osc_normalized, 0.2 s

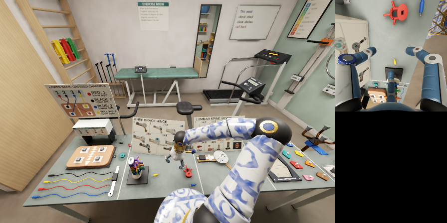R 389 31 165, 9 4 -99, -82 57 -5, 75, tips 0 -46 147, 39 23 146, -40 23 147. Base. Camera 26 138 852, 78 -11 -61, -15 -99 0

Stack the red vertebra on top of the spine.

[0.006, -0.201, -0.184, -0.039, 0.101, 0.365, -0.06, 0.000, 0.000, 0.000, 0.000, 0.000, 0.000, 0.000, 0.000, 0.000, 0.000, 0.000, 0.000]
